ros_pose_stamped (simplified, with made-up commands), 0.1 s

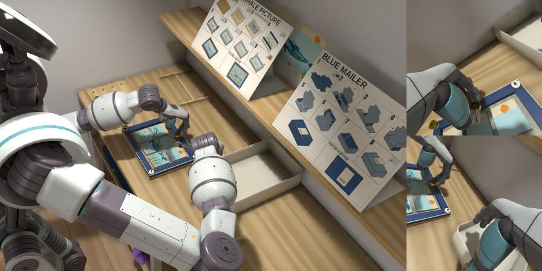R 616 -53 135, 0 0 -100, 82 58 0, 110, tips 22 -7 153, 34 123 155, 9 123 155. L 620 218 90, 0 1 -100, -100 -5 0, 14, tips 21 -40 153, 34 -76 154, 9 -74 154. Base. Camera -25 -972 1342, 40 61 -68, 86 -51 5
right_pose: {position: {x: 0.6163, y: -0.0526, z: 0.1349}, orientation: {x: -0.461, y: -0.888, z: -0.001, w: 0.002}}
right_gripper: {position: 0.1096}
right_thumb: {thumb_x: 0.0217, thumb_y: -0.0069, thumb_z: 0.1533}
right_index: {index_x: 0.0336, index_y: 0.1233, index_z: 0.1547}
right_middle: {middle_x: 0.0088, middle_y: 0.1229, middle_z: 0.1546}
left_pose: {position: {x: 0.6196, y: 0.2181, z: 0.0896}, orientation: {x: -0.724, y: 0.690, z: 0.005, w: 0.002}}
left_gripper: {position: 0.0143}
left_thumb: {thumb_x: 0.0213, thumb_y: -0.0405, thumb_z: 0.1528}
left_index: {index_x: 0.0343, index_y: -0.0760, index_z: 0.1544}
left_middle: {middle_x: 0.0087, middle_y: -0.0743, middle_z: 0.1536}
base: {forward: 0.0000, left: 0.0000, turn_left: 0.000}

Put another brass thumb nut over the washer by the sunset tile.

right_pose: {position: {x: 0.6166, y: -0.0524, z: 0.1350}, orientation: {x: -0.461, y: -0.888, z: -0.002, w: 0.003}}
right_gripper: {position: 0.1095}
right_thumb: {thumb_x: 0.0215, thumb_y: -0.0069, thumb_z: 0.1533}
right_index: {index_x: 0.0335, index_y: 0.1228, index_z: 0.1543}
right_middle: {middle_x: 0.0092, middle_y: 0.1230, middle_z: 0.1549}
left_pose: {position: {x: 0.6359, y: 0.1629, z: 0.0822}, orientation: {x: -0.715, y: 0.699, z: 0.003, w: 0.003}}
left_gripper: {position: 0.0003}
left_thumb: {thumb_x: 0.0228, thumb_y: -0.0507, thumb_z: 0.1503}
left_index: {index_x: 0.0329, index_y: -0.0695, index_z: 0.1524}
left_middle: {middle_x: 0.0084, middle_y: -0.0707, middle_z: 0.1524}
base: {forward: 0.0000, left: -0.0001, turn_left: 0.000}
